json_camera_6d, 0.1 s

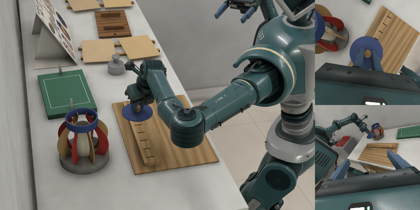R 274 -331 1903, -60 68 -41, -72 -25 65, 110. L -67 4 1701, -25 53 81, 84 -30 45, 21. Base. Camera 1161, 3 -82 -57
{"right": {"position": [0.274, -0.331, 1.903], "rotation": [-0.337, -0.690, -0.641, -0.722, -0.248, 0.646], "gripper": 0.110}, "left": {"position": [-0.067, 0.004, 1.701], "rotation": [-0.479, -0.793, 0.376, 0.843, -0.296, 0.450], "gripper": 0.021}, "base": [0.000, 0.000, 0.000]}

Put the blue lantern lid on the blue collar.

{"right": {"position": [0.274, -0.331, 1.904], "rotation": [-0.337, -0.689, -0.641, -0.722, -0.248, 0.646], "gripper": 0.110}, "left": {"position": [-0.117, -0.019, 1.679], "rotation": [-0.670, -0.703, 0.238, 0.662, -0.421, 0.620], "gripper": 0.016}, "base": [0.000, 0.000, 0.000]}
